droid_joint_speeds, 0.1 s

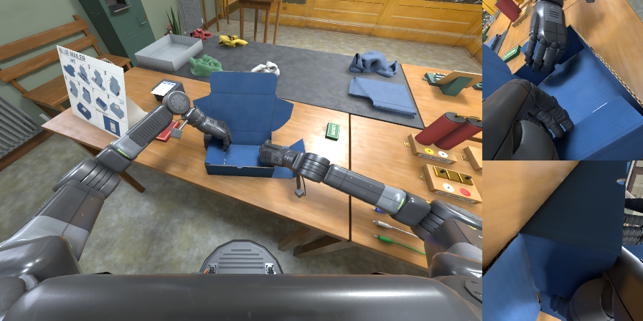R joints 40 49 -63 117 20 -35 -30, 488 -112 33, 82 -6 -57, 5 100 -3, 0, tips 14 38 124, 18 50 125, 3 50 124, -13 49 122, -28 48 109. L joints 57 30 -52 84 91 -77 -54, 486 79 60, 0 -9 -100, 6 99 -9, 51, tips 17 9 123, 21 -57 125, 3 -58 127, -12 -58 122, -28 -59 110. Torso joints 288. Base. Head 0 53. Camera 86 1 548, 57 0 -82, 0 -100 0

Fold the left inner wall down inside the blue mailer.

[0.00, 0.00, 0.00, 0.00, 0.00, 0.00, 0.00, 1.00, 0.000, 0.000, 0.000, 0.000, 0.000, 0.000, 0.000, 0.000, 0.000, 0.000, 0.000, 0.000, 0.000, 0.000, 0.000, 0.00, -0.01, -0.02, 0.02, -0.07, 0.02, 0.04, 0.49, 0.000, 0.000, 0.000, 0.000, 0.000, 0.000, 0.000, 0.000, 0.000, 0.000, 0.000, 0.000, 0.000, 0.000, 0.000, 0.000, 0.000, 0.000, 0.00, 0.00, 0.00]
